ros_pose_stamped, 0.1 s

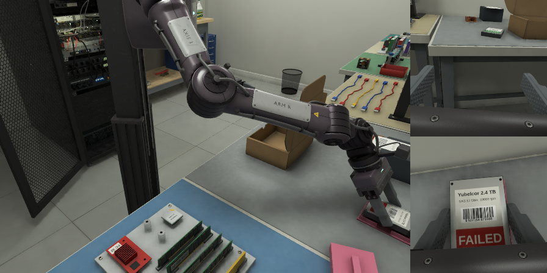R 657 -429 34, 49 -39 -78, -62 -79 0, 70. L 334 362 30, 70 -71 -7, -71 -70 -1, 110. Base. Camera 258 -950 520, -8 86 -50, 100 9 0
right_pose: {position: {x: 0.6574, y: -0.4290, z: 0.0339}, orientation: {x: 0.892, y: -0.308, z: 0.312, w: 0.109}}
right_gripper: {position: 0.0697}
left_pose: {position: {x: 0.3342, y: 0.3618, z: 0.0296}, orientation: {x: 0.674, y: -0.285, z: 0.630, w: 0.261}}
left_gripper: {position: 0.1100}
base: {forward: 0.0000, left: 0.0000, turn_left: 0.000}

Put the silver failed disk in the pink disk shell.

right_pose: {position: {x: 0.6575, y: -0.4289, z: 0.0261}, orientation: {x: 0.892, y: -0.308, z: 0.312, w: 0.108}}
right_gripper: {position: 0.0598}
left_pose: {position: {x: 0.3343, y: 0.3619, z: 0.0295}, orientation: {x: 0.674, y: -0.285, z: 0.630, w: 0.261}}
base: {forward: 0.0000, left: 0.0001, turn_left: 0.000}
